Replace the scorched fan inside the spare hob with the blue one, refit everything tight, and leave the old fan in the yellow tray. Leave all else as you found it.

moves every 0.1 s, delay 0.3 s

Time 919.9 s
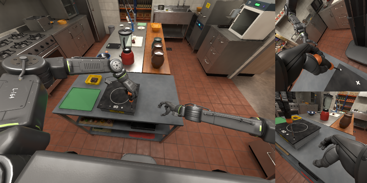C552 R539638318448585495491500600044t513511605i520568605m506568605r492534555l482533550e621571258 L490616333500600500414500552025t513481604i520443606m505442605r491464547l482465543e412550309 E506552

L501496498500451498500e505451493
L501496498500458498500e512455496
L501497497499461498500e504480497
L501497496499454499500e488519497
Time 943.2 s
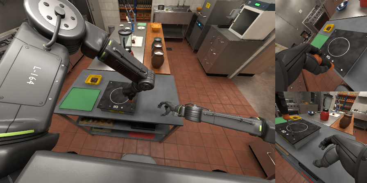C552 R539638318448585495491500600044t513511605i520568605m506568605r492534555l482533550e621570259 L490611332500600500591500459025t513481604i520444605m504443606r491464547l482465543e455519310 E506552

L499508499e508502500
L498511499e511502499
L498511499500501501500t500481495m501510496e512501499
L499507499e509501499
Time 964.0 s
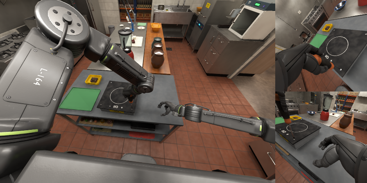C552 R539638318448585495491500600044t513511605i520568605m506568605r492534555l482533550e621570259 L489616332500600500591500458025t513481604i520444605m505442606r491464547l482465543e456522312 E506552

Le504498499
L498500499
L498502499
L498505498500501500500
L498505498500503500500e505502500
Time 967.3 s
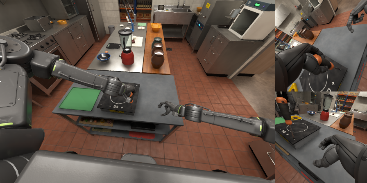C552 R539638318448585495491500600044t513511605i520568605m506568605r492534555l482533550e621570259 L490618333499600500440500420025t513481604i520444605m505443606r491464547l482465543e410536306 E506552

L500500501500535499500e503495501
L500500501500534499500e501506502
L500500501500534499500
L500500499500535499500
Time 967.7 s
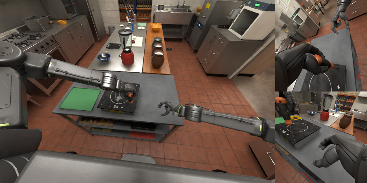C552 R539638318448585495491500600044t513511605i520568605m506568605r492534555l482533550e621570259 L489618333499600500414499450025t513481604i520444605m505443605r491464547l482465543e407537304 E506552

L500500498500536499500t498480494m500510496
L500500497500536499500
L500500498499535499500
L501500498499529499500t496481494i500509497m500509496
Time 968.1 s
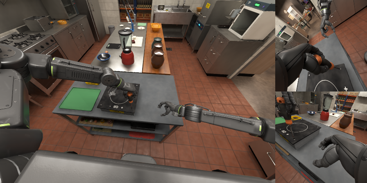C552 R539638318448585495491500600044t513511605i520568605m506568605r492534555l482533550e621570259 L489618333499600500401499485025t515481604i520444605m505443605r491464547l482465543e406541305 E506551

L501500498499522499500
L500499499500498500500
hold
Lt494481495i499508498m501509497
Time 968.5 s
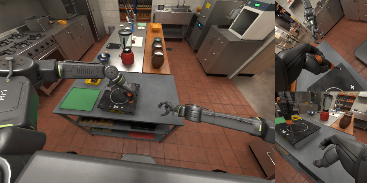C552 R539638318448585495491500600044t513511605i520568605m506568605r492534555l482533550e621570259 L489618333500600500402500522025t515481604i520443605m504444605r491464547l482465543e407549306 E506552

hold
hold
L500499499500497500500
L500497499500494500500
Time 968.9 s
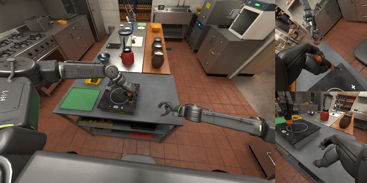C552 R539638318448585495491500600044t513511605i520568605m506568605r492534555l482533550e621570259 L489618333500600500402500521025t514481604i521444605m504443605r491464547l482465543e406549306 E506551

L499495498
L499492498
L499488499e499492499
L499483499501499500500
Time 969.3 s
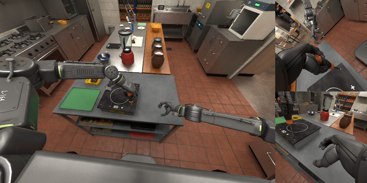C552 R539638318448585495491500600044t513511605i520568605m506568605r492534555l482533550e621570259 L489618333500600500401500517025t513481604i521444605m505442606r491464547l482465543e406549305 E506551

L495480498500495500500t501482495m500512495
L490482499500488500500t504482495i498507498m500513495
L478486502500473500500
L467490504500457500500t505482495
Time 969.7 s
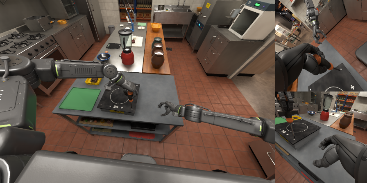C552 R539638318448585495491500600044t513511605i520568605m506568605r492534555l482533550e621570258 L489615333500600501401500514024t508480604i521445605m505441606r491464547l482465543e405547305 E506551

L459493504500447500500e466485467
L456494504500442499500e463500464
L455494504500440499500t504481495
L454495506500438499500
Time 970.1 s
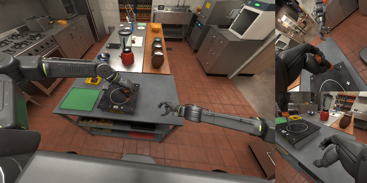C552 R539638318448585495491500600044t513511605i520568605m506568605r492534555l482533550e621570259 L483611334499600501401499489025t509480604i521445605m506441606r491464547l482465543e399542300 E506552

L454496507501437499500
L454497508501437499500
L454498508501437500500e494507492
L454499507501438501500t504481494m499512495e500502500
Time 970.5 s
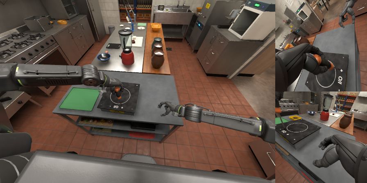C552 R539638318448585495491500600044t513511605i520568605m506568605r492534555l482533550e621570259 L469609336499600499427498432025t511481604i521444605m506442606r491464547l482465543e388542289 E506552

L454500506501438501500e506497507
L454501506501438501500e510493512
L455503505500438501500e517474518
L455503505500438501500e529455524
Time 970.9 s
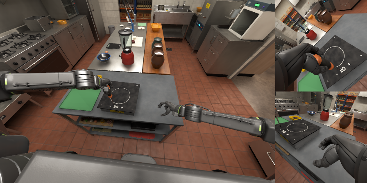C552 R539638318448585495491500600044t513511605i520568605m506568605r492534555l482533550e621570259 L455609339501600499487499401025t512481604i521444605m506442606r491464547l482465543e385545284 E506552

L454501505500438502500e536445525
L454499506500440503500e537450523
L465498504500456503500e528466516
L479497502500474502500e518481510
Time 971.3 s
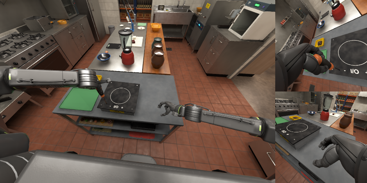C552 R539638318448585495491500600044t513511605i520568605m506568605r492534555l482533550e622570259 L441610341502600499552498414025t514481604i521444605m505442605r491464547l482465543e389539288 E506552

L491498499
hold
Lt500481495i498509498m500511496
hold
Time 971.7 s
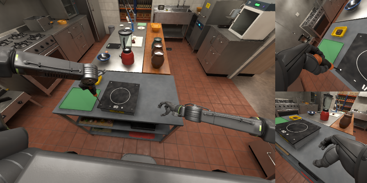C552 R539638318448585495491500600044t513511605i520568605m506568605r492534555l482533550e621570259 L429611343501600500588499452025t514481604i521444605m505442605r491464547l482465543e397527293 E506551

L500499499500500501500
hold
L500500499
L501504500
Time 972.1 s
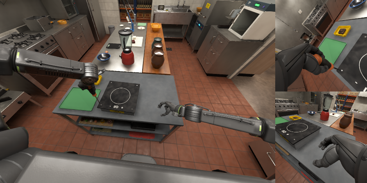C552 R539638318448585495491500600044t513511605i520568605m506568605r492534555l482533550e621570259 L428610343501600500589499455025t514481604i520444605m505442605r491464547l482465543e398526294 E506552

L502509501
L502513502
L502513503
L502510502
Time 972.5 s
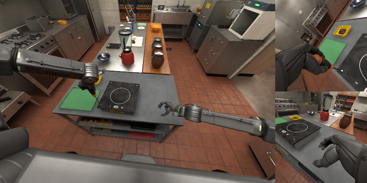C552 R539638318448585495491500600044t513511605i520568605m506568605r492534555l482533550e621570259 L428611343500600500589500455025t513481604i520444605m505442605r491464547l482465543e398526294 E506551

hold
hold
hold
hold
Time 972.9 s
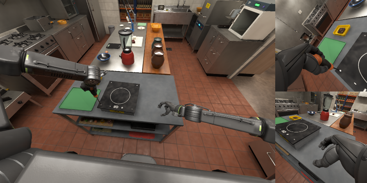C552 R539638318448585495491500600044t513511605i520568605m506568605r492534555l482533550e621570259 L429615344500600500589500455025t513481604i520444605m505442605r491464547l482465543e400528296 E506552

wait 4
L500500498
L500501498
L500502498
L500502499
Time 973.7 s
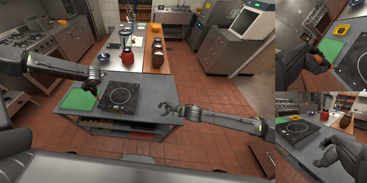C552 R539638318448585495491500600044t513511605i520568605m506568605r492534555l482533550e621570259 L429616344500600500589500455025t513481604i520444605m505442605r491464547l482465543e400528297 E506551

L500502499
hold
hold
hold
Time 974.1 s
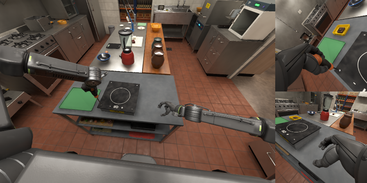C552 R539638318448585495491500600044t513511605i520568605m506568605r492534555l482533550e621570259 L429616344500600500589500455025t513481604i520444605m505442605r491464547l482465543e400529297 E506552

L500500498
L500501498
hold
L500500499
hold
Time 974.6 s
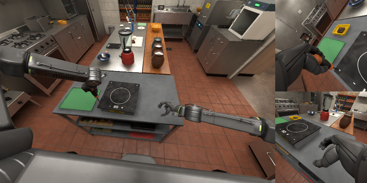C552 R539638318448585495491500600044t513511605i520568605m506568605r492534555l482533550e621570259 L429617344500600500589500455025t513481604i520444605m505442605r491464547l482465543e400529297 E506552

hold
L500500499
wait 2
L500500498500505500500
L500500498500511500500
L500500498500522500500
L501500497500532500500e476509480
L501500497500544499500e464519468
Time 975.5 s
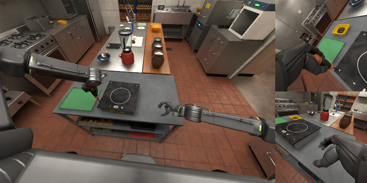C552 R539638318448585495491500600044t513511605i520568605m506568605r492534555l482533550e621570259 L429617344500600500589500454025t513481604i520444605m505442605r491464547l482465543e400529297 E506552

L502500496500553499500e453533455
L501500495501559499500e451541445
L499500495501561500500e455546440
L498500495501562500500e465543444
